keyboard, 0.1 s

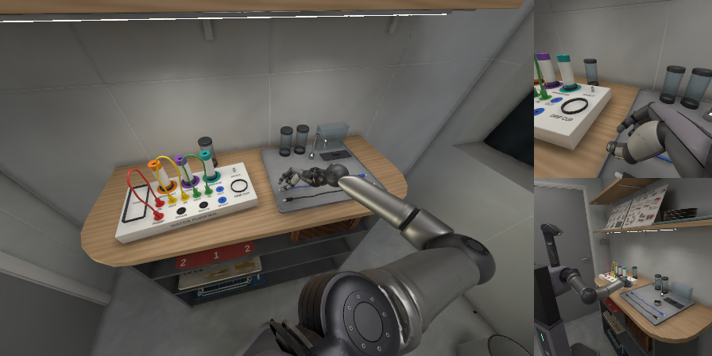R 54 481 448, -70 70 -15, -21 0 98, 9, tips 13 24 104, 13 55 105, 6 36 62, -8 34 55. Base. Head -43 45. Camera 1412, 0 70 71, 100 0 0

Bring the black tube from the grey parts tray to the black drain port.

> d17 f8
